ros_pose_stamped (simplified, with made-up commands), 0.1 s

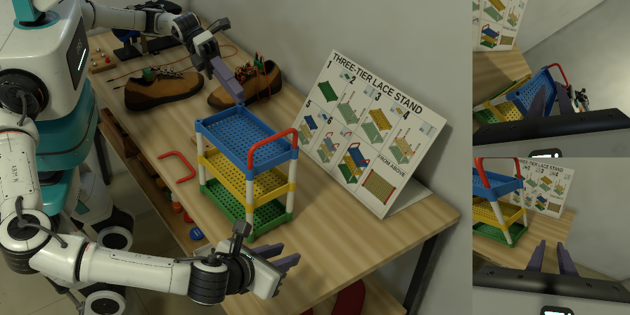R 588 -444 162, 61 60 -52, 70 -71 0, 30. L 518 -66 307, 47 -83 -31, -12 -41 90, 26. Camera 449 -1103 979, 5 77 -64, 100 -7 -1
right_pose: {position: {x: 0.5875, y: -0.4444, z: 0.1620}, orientation: {x: -0.808, y: -0.332, z: -0.451, w: 0.185}}
right_gripper: {position: 0.0302}
left_pose: {position: {x: 0.5183, y: -0.0656, z: 0.3071}, orientation: {x: 0.805, y: 0.082, z: 0.237, w: 0.538}}
left_gripper: {position: 0.0256}

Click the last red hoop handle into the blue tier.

right_pose: {position: {x: 0.5875, y: -0.4448, z: 0.1622}, orientation: {x: -0.807, y: -0.333, z: -0.451, w: 0.185}}
left_pose: {position: {x: 0.4932, y: -0.0413, z: 0.2988}, orientation: {x: 0.824, y: 0.011, z: 0.245, w: 0.511}}
